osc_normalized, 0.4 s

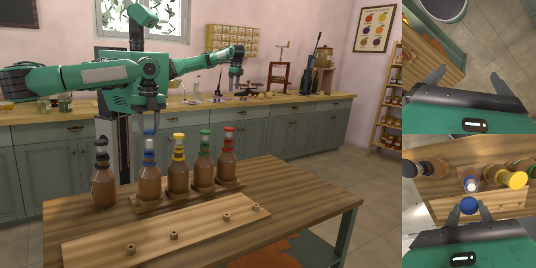R 410 -411 312, 1 -1 -100, 56 83 0, 44. L 462 384 381, 0 0 -100, 0 100 0, 110. Base. Camera 929 -1141 578, -38 87 -30, 91 41 4

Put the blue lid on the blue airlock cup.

[-0.100, 0.145, -0.042, -0.001, 0.000, 0.012, 0.37, 0.000, 0.002, -0.001, 0.000, 0.000, 0.000, -1.00, 0.000, 0.000, 0.000]
